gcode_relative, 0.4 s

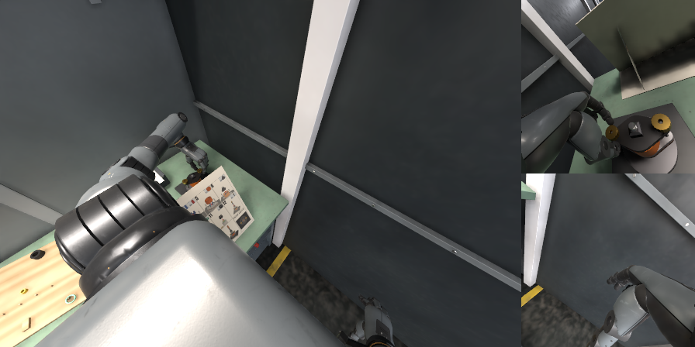R 292 -198 834, 1 1 -100, 100 0 1, 96, tips 17 -13 122, 29 106 123, 6 107 125, -18 107 121. L 332 618 898, -5 -4 -100, -38 92 -1, 17, tips 17 -23 124, 26 -69 125, 6 -44 75, -13 -40 66. Base. Head 40 52. Camera 108 49 1544, 48 40 -78, 64 -77 0

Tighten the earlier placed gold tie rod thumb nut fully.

T2 G91 G1 X-0.4 Y-0.4 Z14.6 A0.0 B0.0 C0.0 S18.8
T2 M100 (thumb) -1.0 1.0 0.0
T2 M100 (index) 0.0 -1.1 0.0
